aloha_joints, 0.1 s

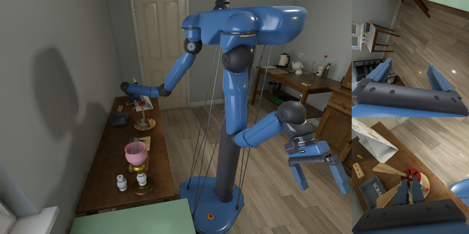R joints 34 28 71 -40 -101 -90, 419 -615 1042, -42 -47 -78, -75 66 1, 15. L joints 92 6 140 0 -103 99, 68 648 1229, -2 68 -73, 17 -72 -67, 94. Torso joints 844. Base. Camera 551 825 1668, -27 -82 -50, -94 33 -5
[1.601, 0.101, 2.447, 0.003, -1.802, 1.724, 1.00, 0.596, 0.488, 1.233, -0.693, -1.768, -1.576, 0.16, 0.844, 0.000, 0.000, 0.000]

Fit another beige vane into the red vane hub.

[1.601, 0.102, 2.444, 0.003, -1.801, 1.723, 1.00, 0.538, 0.441, 1.375, -0.706, -1.810, -1.675, 0.38, 0.844, 0.000, 0.000, 0.000]
